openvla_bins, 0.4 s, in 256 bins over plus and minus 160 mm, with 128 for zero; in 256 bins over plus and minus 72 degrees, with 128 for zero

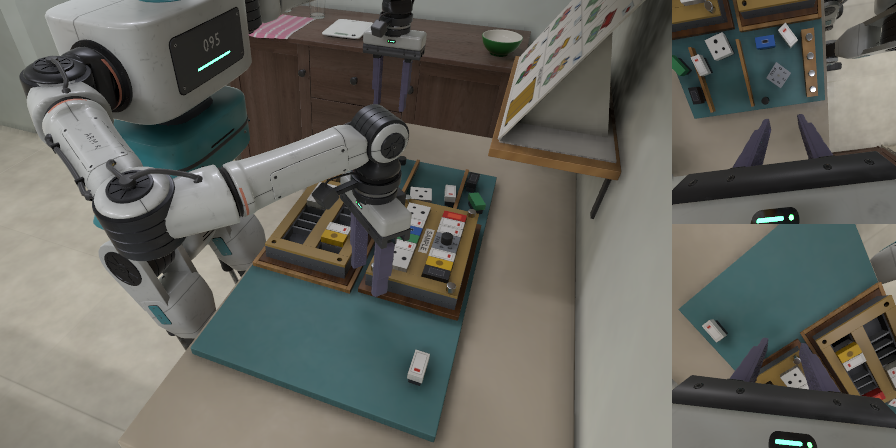R 54 81 777, 0 76 65, -44 -58 68, 59. L 127 -287 1122, 0 76 64, -93 -23 28, 50. Base. Camera 658, 0 -77 -64

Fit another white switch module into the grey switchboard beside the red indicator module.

168 185 71 128 177 169 117 128 128 128 128 128 128 100 128 128 128
